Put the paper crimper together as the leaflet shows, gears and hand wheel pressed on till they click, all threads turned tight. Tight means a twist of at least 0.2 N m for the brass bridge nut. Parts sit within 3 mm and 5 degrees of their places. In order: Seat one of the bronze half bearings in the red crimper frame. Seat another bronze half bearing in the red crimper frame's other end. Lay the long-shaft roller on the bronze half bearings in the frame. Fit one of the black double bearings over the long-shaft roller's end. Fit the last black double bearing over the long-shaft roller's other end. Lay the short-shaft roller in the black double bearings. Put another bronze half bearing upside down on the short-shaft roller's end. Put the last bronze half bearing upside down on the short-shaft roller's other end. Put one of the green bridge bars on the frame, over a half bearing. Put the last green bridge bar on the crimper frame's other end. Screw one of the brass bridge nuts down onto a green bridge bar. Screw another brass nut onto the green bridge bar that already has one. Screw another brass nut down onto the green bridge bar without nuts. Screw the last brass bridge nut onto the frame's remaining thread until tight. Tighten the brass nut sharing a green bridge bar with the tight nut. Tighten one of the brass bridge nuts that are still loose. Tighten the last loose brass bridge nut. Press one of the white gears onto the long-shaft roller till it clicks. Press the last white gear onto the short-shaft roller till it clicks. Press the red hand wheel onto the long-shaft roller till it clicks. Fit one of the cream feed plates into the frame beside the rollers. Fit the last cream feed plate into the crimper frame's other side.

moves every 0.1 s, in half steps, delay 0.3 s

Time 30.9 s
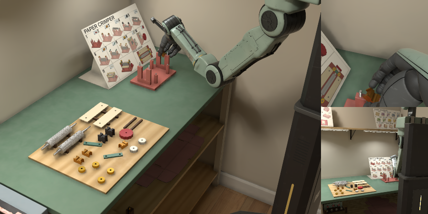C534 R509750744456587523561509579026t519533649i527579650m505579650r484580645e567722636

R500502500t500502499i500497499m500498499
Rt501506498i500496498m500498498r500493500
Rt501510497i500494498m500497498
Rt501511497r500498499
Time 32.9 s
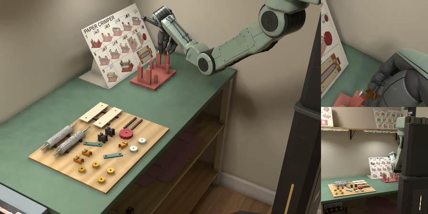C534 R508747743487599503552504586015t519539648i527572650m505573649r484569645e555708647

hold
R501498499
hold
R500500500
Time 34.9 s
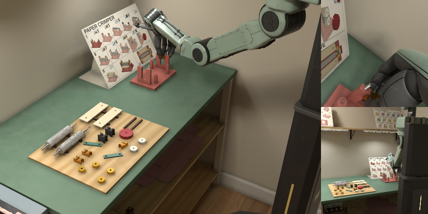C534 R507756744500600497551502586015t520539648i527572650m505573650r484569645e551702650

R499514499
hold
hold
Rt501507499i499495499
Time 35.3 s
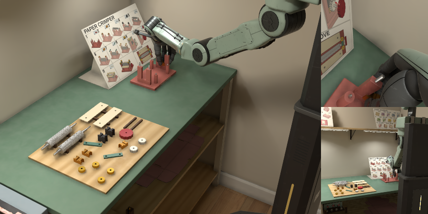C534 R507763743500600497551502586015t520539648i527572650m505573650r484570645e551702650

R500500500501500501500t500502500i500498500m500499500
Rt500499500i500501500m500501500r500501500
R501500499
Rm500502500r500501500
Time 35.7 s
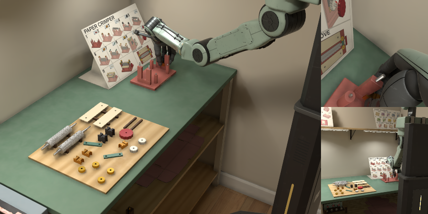C534 R507763744499600498550502586015t520539648i527573650m505573650r484570645e551703650

Rt500499500i500501500r500502500
Rt500497500i500503500m500503500r500503500
Rr500503500
Ri500503500m500503500r500504500
R500496500m500502500r500506500
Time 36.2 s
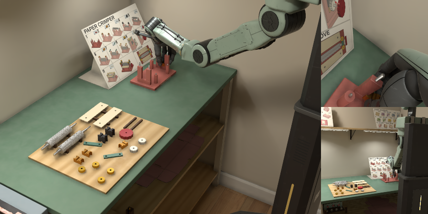C534 R507763743499600498550502586018t520537648i527574650m505575650r484571645e551703650

R500472500t500499500
R500444500i500501500
R499418499
R496404493499496499500t500498501i500502500m500502500r500502500
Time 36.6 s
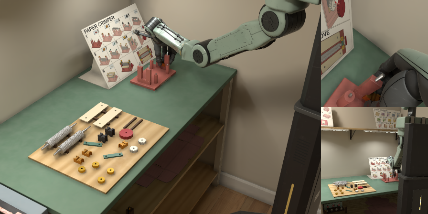C534 R507762743499600498550502586024t519535648i527578650m505578650r484576645e551703650

R485416470497484497500t500497501i500502500
R475438446497472497500
R469458424500464497500t500499500
R461474405500454497500
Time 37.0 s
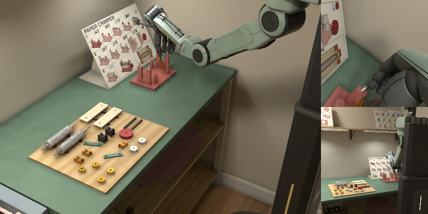C534 R507746743499600498549502587026t519534648i527579650m505579650r484579645e551702650

R455492393497448497500
R451506389497444497500
R452514390499444496500
R454516389500444497500
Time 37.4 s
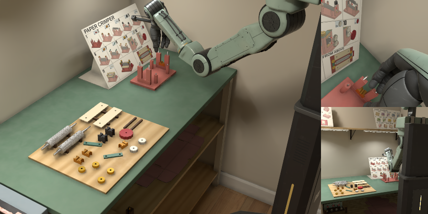C534 R499735724502600499519501598030t519532649i527580650m505581650r484581645e552714637

R452516387499444499500
R452518387499446499500
R452518387499444499500
R452516390499444499500
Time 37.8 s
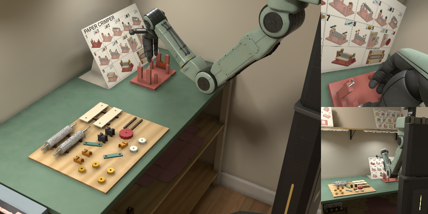C534 R489738700505600501477500597030t519532649i527580650m505581650r484581645e557724623

R452516390499444499500
R454518389499444499500
R455518387500446500500
R452516387500446500500
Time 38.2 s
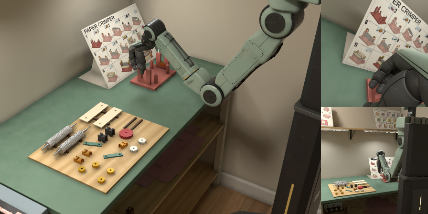C534 R479741676506600503439501580030t519532649i527580650m505581650r484581645e560729613

R452516387500444500500
R454516389500444500500
R455518387500444500500
R454518389500444500500
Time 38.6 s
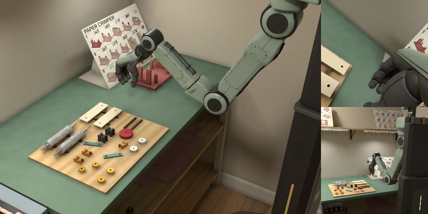C534 R470744654505600506415501553030t519532649i527580650m505581650r484581645e562731607

R454518389500444500500
R454516389499446501500
R454516389499446501500
R454516389500444503500
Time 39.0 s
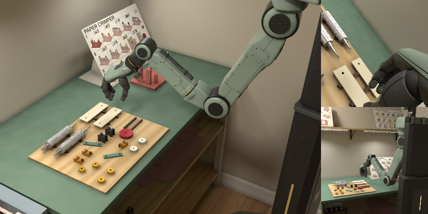C534 R459748627502599510400501508030t519532649i527580650m505581650r484581645e559731601

R454516389500444503500
R455516387500444503500
R455516387500444503500
R454516389500444503500
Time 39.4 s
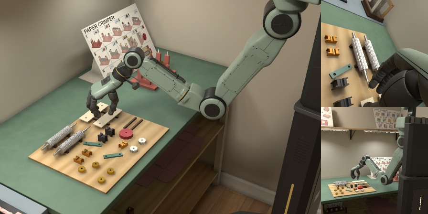C534 R448751603497599511406501466030t519532649i527580650m505581650r484581645e553728597

R457514395499448501500
R462512406499454501500
R467510423497462503500
R476508443497470503500
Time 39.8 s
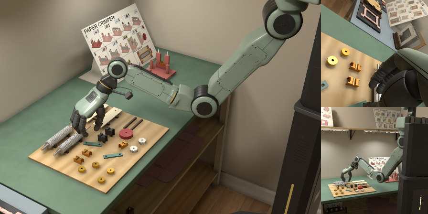C534 R439754582492599511425501434030t519532649i527580650m505581650r484581645e545723593

R487504463499482501500
R495502483499492501500
hold
hold
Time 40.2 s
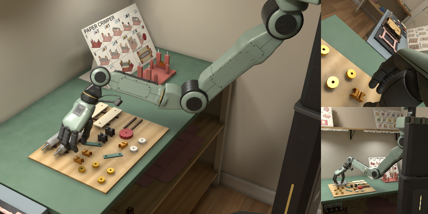C534 R432756563489599507448501414030t519532649i527580650m505581650r484581645e534715588

R503516500
R506534497
R507546496
R506546497t500503500i500498500m500498500r500499500
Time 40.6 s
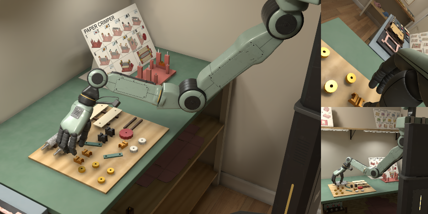C534 R432757562488599507450500413030t519532649i527580650m505581650r484581645e534715588

R503538500t500506500i500495500m500494500r500496500
R500526500
R500514500t500505500i500495500m500494500r500496500
Rt500501500i500499500m500499500r500495500
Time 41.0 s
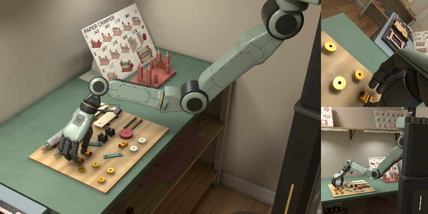C534 R433767562488599507450500413028t519533649i527579650m505580650r484580645e536717588

Rt500505498i500497499m500498499
Rt501509497i500495498m500498498r500494500
Rt501511497i500494499m500497499
Ri499494499m500497499
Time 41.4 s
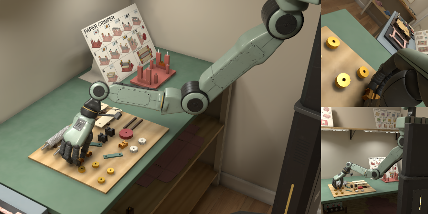C534 R433769562488599507450500413018t519538649i527575650m505574650r484575645e536717588

hold
Ri499494498m500496499r500499500
R500496500i500493498
R501472504t501509498
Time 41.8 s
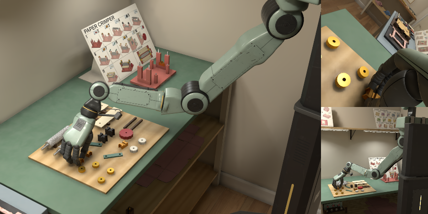C534 R433769562488599507450500413014t520540648i527574650m505574650r484570645e536717588

R505446514
R516434543
R530434574500502500500
R535436594t500508497i500495498r500499500
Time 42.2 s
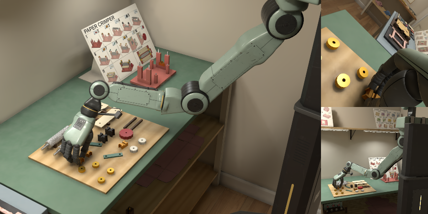C534 R433765562488599507450500413014t520540648i527573650m505573650r484569645e536717588

R538438603500498497500t500508498m501498499
R538442605t500507498i500496499
R538444605500498497500t500509498i500495499
R541450608500496497500t500510497i500494499m500497499
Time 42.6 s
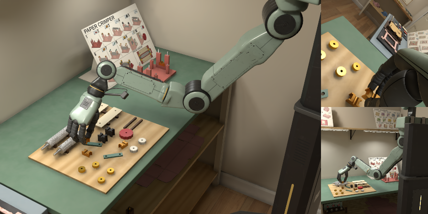C534 R439750579487599507450499414014t520540648i527573650m505573650r484569645e539719597

R543458614
R543470617500500500500m500496499
R542480618t500508498
R545490618499500501500t500507498
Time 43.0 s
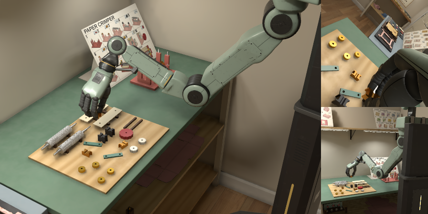C534 R448739602487599506452499412014t519540648i528573650m505573650r484568645e541718608

R546494620500502503500i499495499m500497499
R546498620501504504500t500506499i499496499m500498499
R545500618501506504500t501505499i500497499
R546500617501506504500
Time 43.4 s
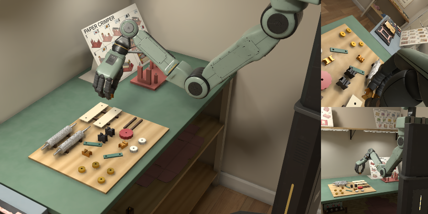C534 R458735628485599505452497413014t519540648i528573650m505573650r484568645e545718620

R546500617503508506500t500504499i500498499m500499500
R545500615501508507500t500503499
R545500615501508507500
R545500615503508506500
